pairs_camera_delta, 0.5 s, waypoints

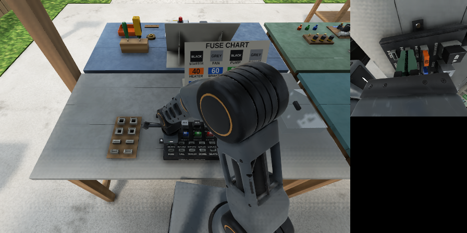R -17 105 719, 0 58 81, 0 -81 58, 4. Base. Head 8 54. Camera 703, 0 -59 -81

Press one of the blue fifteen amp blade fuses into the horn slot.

position x=+0 y=+12 z=+16 rotation rx=+0.1 ry=+0.1 rz=+0.0 grip=-4 | base forward=+0 left=+0 turn_left=+0.0 | head pan=-0.1 tilt=+0.0
